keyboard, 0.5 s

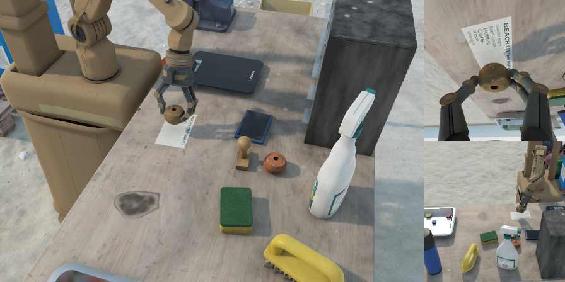R -94 625 723, -12 95 -29, 93 0 -37, 46, tips 0 -31 122, 10 29 123, -10 29 123. Camera 683, 0 71 71, 100 0 0

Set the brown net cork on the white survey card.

> d2 f13 w3 e2 x15
